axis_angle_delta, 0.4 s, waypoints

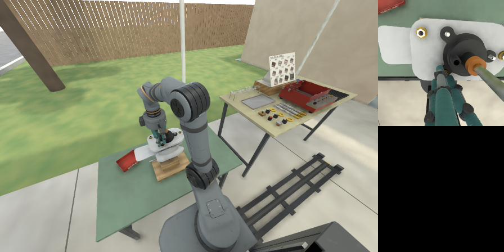R 496 62 327, -1 0 -100, 71 -70 0, 21. Base. Camera 12 130 863, 66 -34 -67, -45 -89 0

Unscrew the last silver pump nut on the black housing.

position: -0.2 -1.4 0.0; rotation: 0.28 -0.93 0.22 0.9; gripper: 2.1
base: 0.0 0.0 0.1
